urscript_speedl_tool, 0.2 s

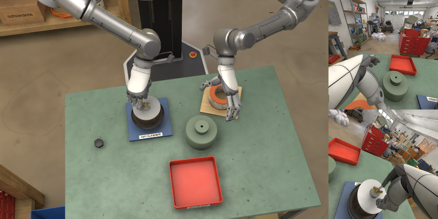R -120 1096 602, -4 100 -9, -37 -10 -92, 23, tips 14 21 134, 17 74 135, 7 47 80, -11 44 71. L 133 1091 590, -48 82 -32, -56 0 83, 104, tips 8 20 127, 25 -134 119, 7 -135 120, -11 -135 116. Base. Camera 1236, -3 89 46, 100 4 0

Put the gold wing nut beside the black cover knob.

speedl(in_tool([0.000, 0.000, 0.000, 0.00, 0.00, 0.00]), a=5) # right
rq_move(210) # right
set_thumb([0.002, 0.010, 0.000]) # right
set_index([0.001, -0.014, 0.000]) # right
set_middle([0.000, 0.000, 0.000]) # right
set_ring([0.000, 0.000, 0.000]) # right
speedl(in_tool([0.000, 0.000, 0.000, 0.00, 0.00, 0.00]), a=5) # left
rq_move(0) # left
set_thumb([0.000, 0.000, 0.000]) # left
set_index([0.000, 0.000, 0.000]) # left
set_middle([0.000, 0.000, 0.000]) # left
set_ring([0.000, 0.000, 0.000]) # left
set_base([0.000, 0.000, 0.00])
